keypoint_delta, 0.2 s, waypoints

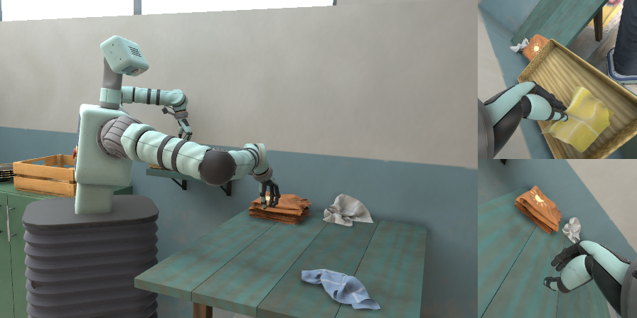R 109 388 1434, 0 100 0, 66 0 75, 23, tips 13 22 104, 18 57 106, 4 57 105. L -259 268 2009, -35 92 16, -84 -38 38, 0, tips 12 -33 106, 19 -43 106, 3 -41 107. Base. Camera 1324, 0 16 99, 100 -3 0

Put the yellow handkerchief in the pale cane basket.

R500500500497500496502500503t500500500i500501500m500500500 L516513492488494506495499503t501484495i498508497m501506497 B500500500
